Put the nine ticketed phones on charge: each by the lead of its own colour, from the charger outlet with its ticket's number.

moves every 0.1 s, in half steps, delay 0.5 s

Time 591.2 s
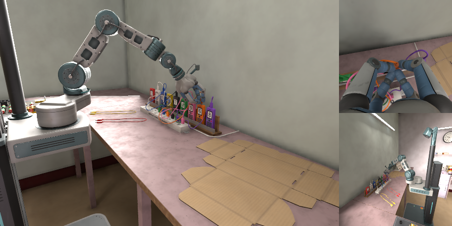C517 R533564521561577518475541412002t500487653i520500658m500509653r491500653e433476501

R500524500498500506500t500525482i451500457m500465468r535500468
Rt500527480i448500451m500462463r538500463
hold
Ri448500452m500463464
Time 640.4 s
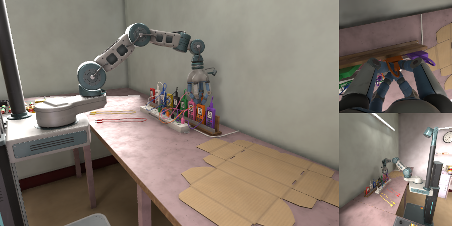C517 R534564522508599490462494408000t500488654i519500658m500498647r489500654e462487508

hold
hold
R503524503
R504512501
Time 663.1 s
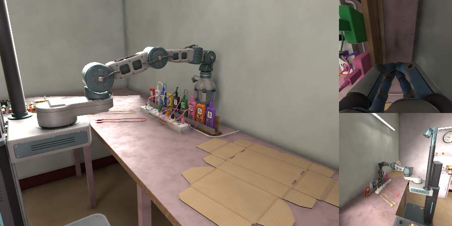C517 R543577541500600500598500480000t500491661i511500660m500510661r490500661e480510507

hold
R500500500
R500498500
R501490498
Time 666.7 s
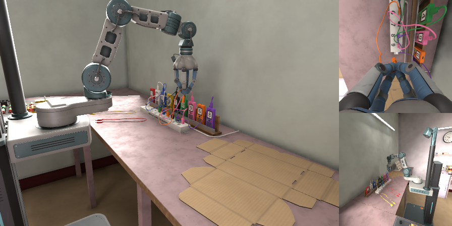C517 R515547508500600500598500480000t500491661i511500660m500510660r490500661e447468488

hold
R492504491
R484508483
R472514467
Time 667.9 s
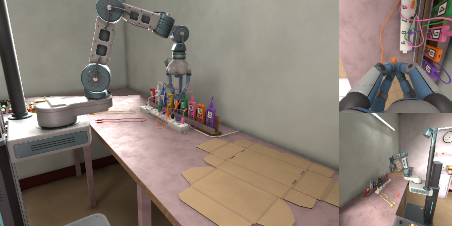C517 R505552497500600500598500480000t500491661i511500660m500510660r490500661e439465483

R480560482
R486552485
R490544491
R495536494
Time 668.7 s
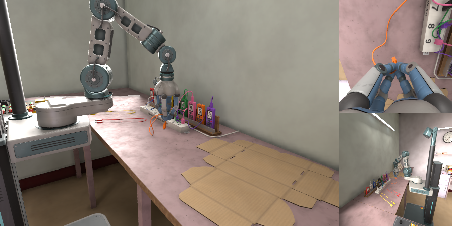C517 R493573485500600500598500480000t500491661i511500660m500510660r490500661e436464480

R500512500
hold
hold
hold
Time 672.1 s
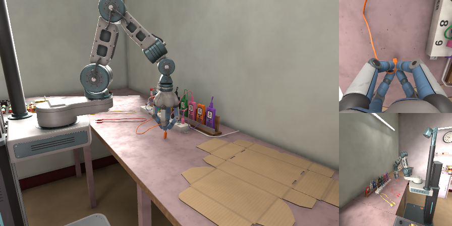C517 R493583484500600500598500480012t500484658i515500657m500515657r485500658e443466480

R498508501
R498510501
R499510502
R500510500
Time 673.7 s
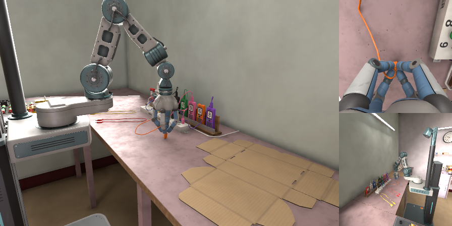C517 R492587484500600500598500480012t500484658i515500657m500515657r485500658e446467480

R497504503
R495502503
R498502501
hold
hold
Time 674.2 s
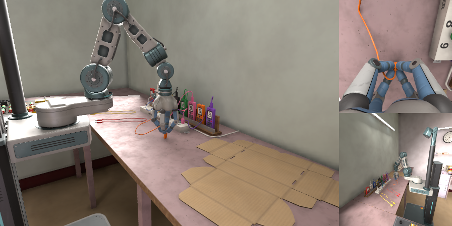C517 R492588485500600500598500480012t500484658i515500657m500515657r485500658e446467481

hold
Rt500499500i502500500m500502500r498500500
R500502500
R501504498
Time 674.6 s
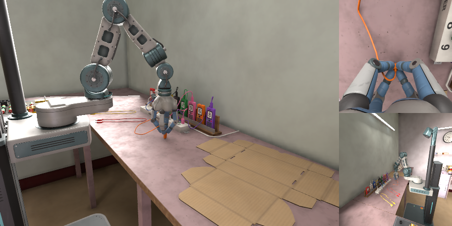C517 R491588485500600500598500480012t500484658i515500657m500515657r485500658e446467481

R501506498t500499500
R501506498
hold
R498504499
hold
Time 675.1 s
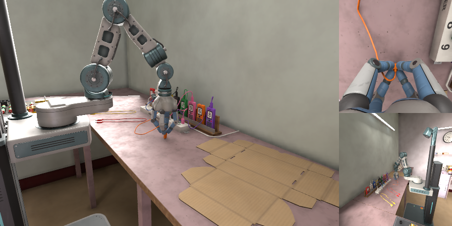C517 R491588485500600500598500480014t500484657i516500657m500517657r484500658e446467481

hold
hold
R498502501494500498500
R496504505489500495500
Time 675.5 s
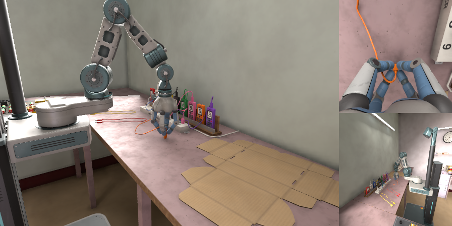C517 R492589485500600500598500480015t500483657i517500657m500517657r483500658e447467481

R493504510481498488500m500499500
R491506510474498482500
R488506511468498480500
R490508512467498479500r501500499
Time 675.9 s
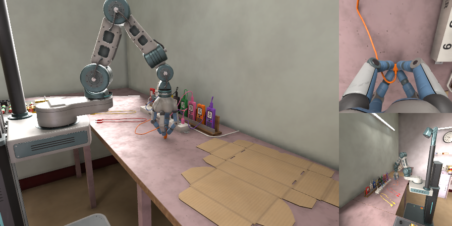C517 R492589485500600500598500480016t500483657i517500657m500518657r483500658e447467481

R490508512467498478500
R491508510469498478500m500498500
R493506508476498484500
R496504505484498489500
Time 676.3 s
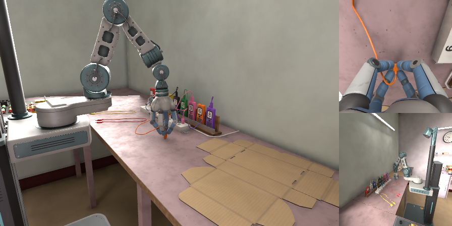C517 R491590486509599487598489481016t500483658i517500657m500518657r482500658e444467487

R499502502492498493500
Rm500497499r503500499
hold
Rm500497499
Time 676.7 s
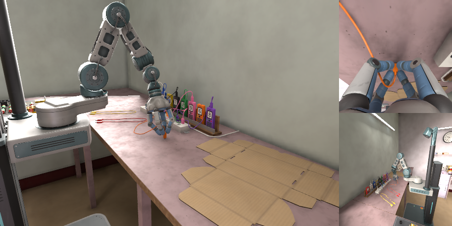C517 R490591487524591466595470487016t500483658i517500657m500518658r482500657e441469501

hold
Rt500498500i502500500m500498498r501500499
R500502500
R500504500m500499498
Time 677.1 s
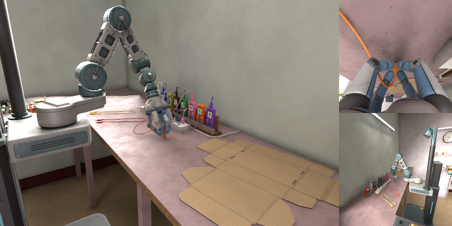C517 R489591487529586459593464491016t500483658i517500657m500518658r482500658e441471507

R501506502m500499499
R501506502r501500500
R501508502
R499508502
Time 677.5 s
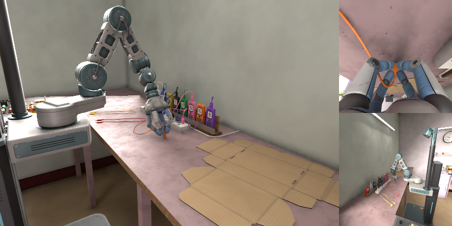C517 R489591487529586459593464491016t500482658i517500657m500518658r482500657e441471507

R500508500
R500506500r503500499
R500506500
hold
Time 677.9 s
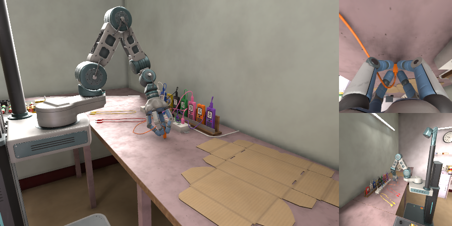C517 R489591488529586459593464491019t500481658i519500657m500519657r481500657e441472508

hold
hold
Rr504500498
hold
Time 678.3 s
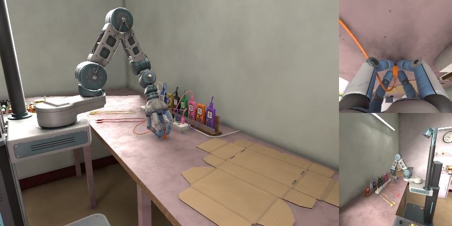C517 R489593488529586459593465491019t500481658i519500657m500519657r480500658e442473508

hold
Rt500502500i498500500m500498500r503500499
Rt500505500i496500500m500499500r501500500
Rt500505500i496500500m500499500
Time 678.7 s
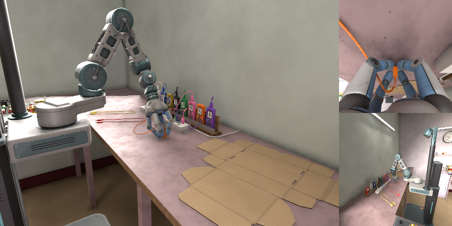C517 R489593488529586459593465491019t500481658i519500657m500519657r480500658e443473509

Rt500505500i495500500m500500499r501500500
Rt500505498i492500497m500490496r510500496
Rt500515491i477500486m500473485r527500485
Rt500524483i464500472m500459472r541500471
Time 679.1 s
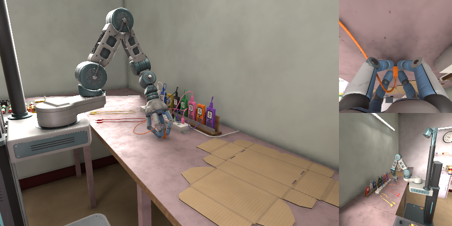C517 R489593488529586459593465491019t500481658i519500657m500520658r481500658e443473509

R502502501t500526480i462500466m500455464r546500463
Rt500525481m500455463r546500462
Rt500525481i463500467
R500502500r546500461
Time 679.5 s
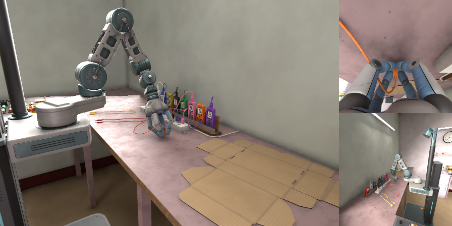C517 R489593488529586459593464491013t500487657i513500657m500520657r480500658e443473509

Rm500456463
hold
hold
hold
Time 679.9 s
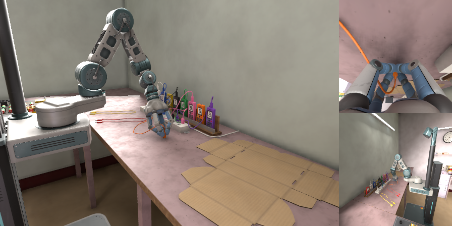C517 R489593488529586459593464491005t500492654i508500654m500516656r483500657e443473509

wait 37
R501502498
hold
hold
hold
hold
hold
hold
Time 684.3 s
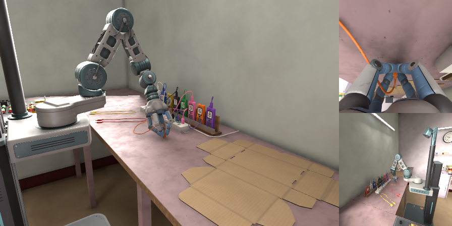C517 R489593488529586459593464491005t500492654i508500654m500516656r483500657e443473509

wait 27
R501494498
R501484498
R500468500
R502458501500498500500
R503454503500490500500
R507456504499482502500
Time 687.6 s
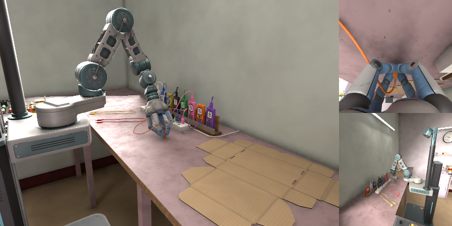C517 R489593488529586459593464491005t500492654i508500654m500516656r483500657e443473508

R512460508500472500500
R516464509500466500500e454484478
R516466509500462500500e451488481
R516464511500460500500e451488481
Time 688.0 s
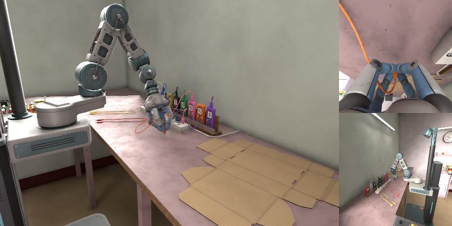C517 R490586488530587460593464492005t500492654i508500654m500516656r483500657e438470505

R517464507498460499500e456490480
R519464508498460499500e458492481
R519466508500460500500e460494482
R520466508500460500500e463496485
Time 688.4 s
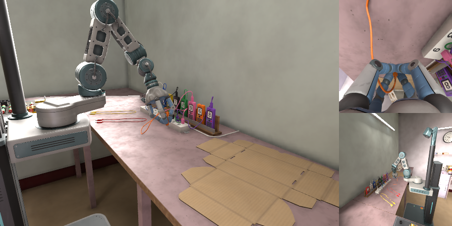C517 R493578490537587467593465512005t500492654i508500654m500516656r483500657e429465499

R520466508500462500500e468498488
R520466508500462500500e473498492
R521464506500460500500e478498496
R521466506500460500500e488498492
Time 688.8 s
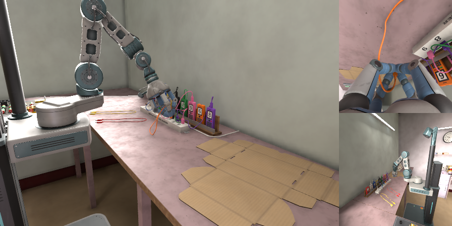C517 R496570492545587479585465539005t500492654i508500654m500516656r483500657e419463495

R526468512500460500500e502498488
R532472518500460500500
R543482530500462500500
R556490544500464500500
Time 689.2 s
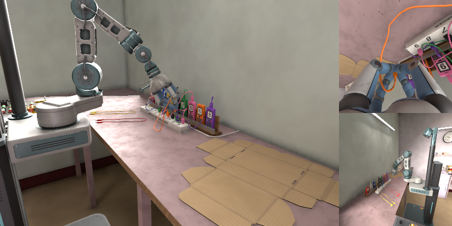C517 R501563494550587493570465562005t500492654i508500654m500516656r483500657e412463493

R564496553502464501500
R567500556502464499500
R565500555501466498500
R561500554501468498500
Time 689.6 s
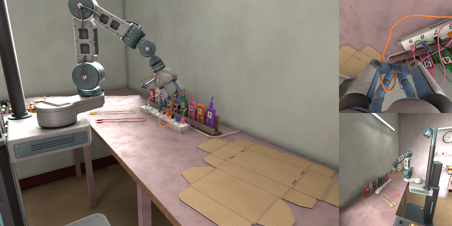C517 R507556498550587507549465580005t500492654i508500654m500516656r483500657e412462491

R548500542502476501500
R532500526502484501500
R515500513501492498500
hold
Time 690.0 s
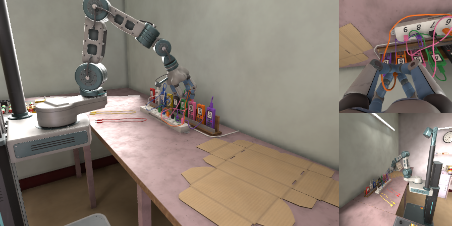C517 R520556509546587520527465590005t500492654i508500654m500516656r483500657e426463489

hold
hold
hold
hold
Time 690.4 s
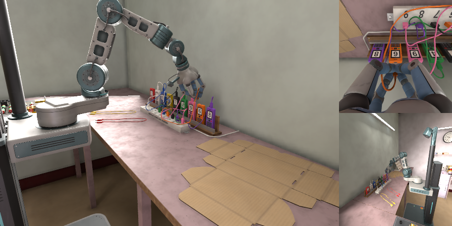C517 R529556517541587527512465593005t500492654i508500654m500516656r483500657e439466488

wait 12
R505504504t500527479i461500463m500453459r548500457
R510510509t500528477i460500460m500452456r550500454
R517520513i459500459m500452455
R521526515
R518522510t500529477r550500453
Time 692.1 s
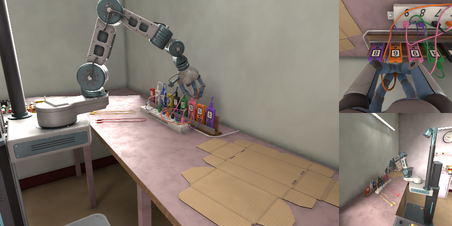C517 R529556517542586527512465593005t500492654i508500654m500516656r483500657e439466488

R509518505m500451454
R503516503
R501514502
R500512500
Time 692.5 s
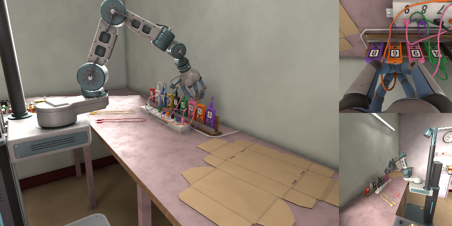C517 R532559520542587527512465593005t500492654i507500654m500515656r483500657e442467489

R498512499
hold
hold
hold
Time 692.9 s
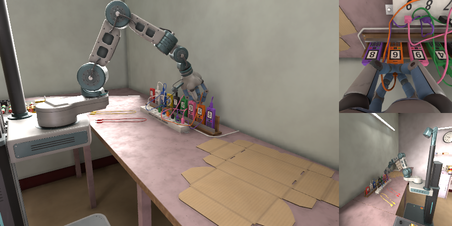C517 R534563521543586527512465593004t500492654i507500654m500515656r483500657e446469490

hold
R498506499
R498500499
R498496501
R499496504
R499500504
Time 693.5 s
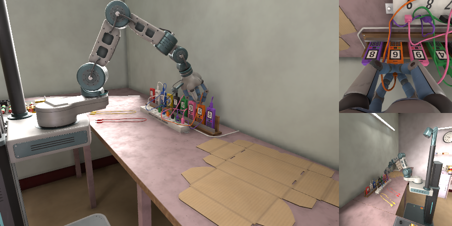C517 R534563521543586528511464593004t500492654i507500654m500515656r483500657e446469490

R499508502
R500512500
R498512499
R498512499
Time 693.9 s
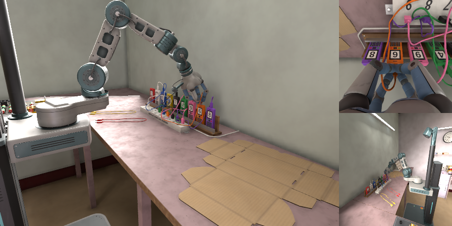C517 R534562521542586527512465593004t500492654i507500654m500515656r483500657e446469490

hold
hold
hold
hold
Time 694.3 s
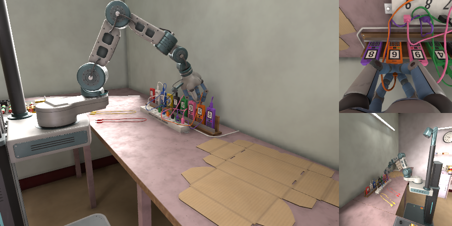C517 R534563521543586528512464593004t500492654i507500654m500515656r483500657e446469490

R498508499
R498502499
R500498500
R500494500
hold
R501496498
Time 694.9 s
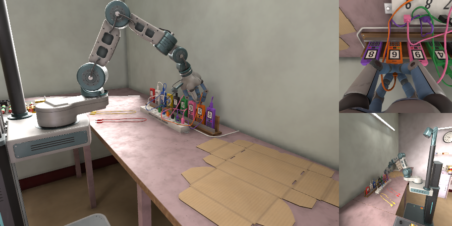C517 R534563521543586528511464593004t500492654i507500654m500515656r483500657e446469490

hold
R500498500
hold
hold
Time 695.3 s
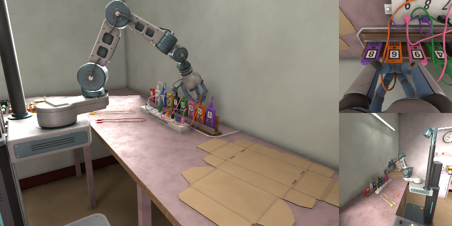C517 R533562521542586527512465593004t500492654i507500654m500515656r483500657e445469490

hold
hold
hold
hold
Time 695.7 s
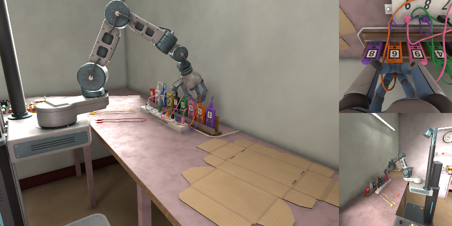C517 R533562521542586527512465593004t500492654i507500654m500515656r483500657e445469490

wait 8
R502500499
R503500497
R503500497
R503500497
hold
hold
hold
hold
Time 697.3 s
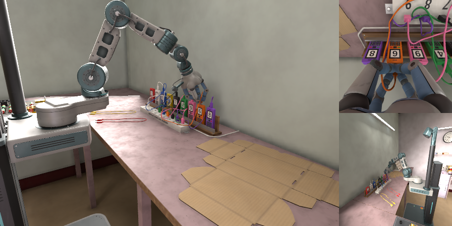C517 R534562521542586527512465593004t500492654i507500654m500515656r483500657e445469490

hold
R500502500
R500506500
R500510500
R500512500
R498512499
R498512499
hold
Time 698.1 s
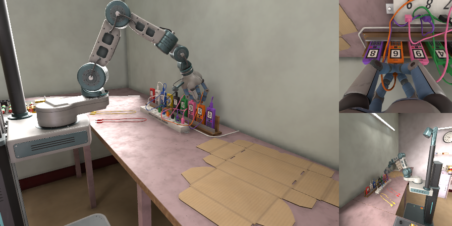C517 R534562520542586527512465593004t500492654i507500654m500515656r483500657e446469490

hold
hold
hold
R500504500
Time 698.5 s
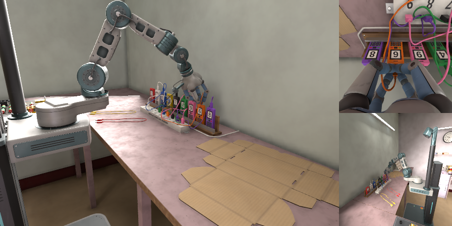C517 R534563521543586528512464593004t500492654i507500654m500515656r483500657e446469490

R498498499
R497494503
R496492505
R494494507
R494498507
R493500508
